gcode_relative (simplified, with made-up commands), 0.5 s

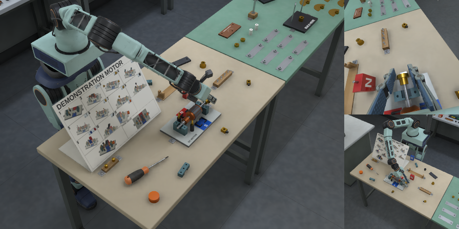R 571 251 56, 0 64 -77, 100 0 0, 39. Base. Camera 1276 -914 1301, -43 56 -71, 79 61 0

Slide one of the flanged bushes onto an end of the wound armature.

G91 G1 X0.6 Y0.7 Z0.6 A0.0 B0.0 C0.0 S27.2
